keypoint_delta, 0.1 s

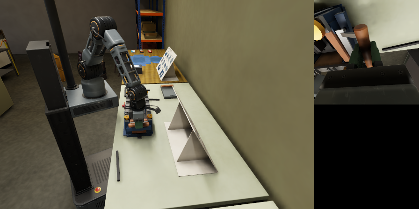R -89 550 716, 0 100 0, 12 0 -99, 21. Base. Camera 682, 1 51 86, 100 -2 0

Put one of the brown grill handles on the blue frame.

R499505501503500479498500521 B500500500
